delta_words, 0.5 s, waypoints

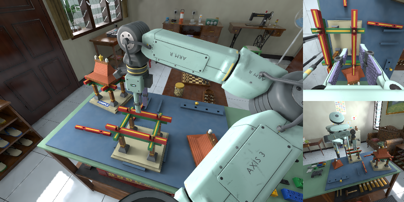R -44 340 362, 0 100 0, 28 0 96, 32. Base. Camera 568, 0 66 75, 100 0 0

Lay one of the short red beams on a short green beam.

R left 118 up 3 away 12 ccw 2 B500500500
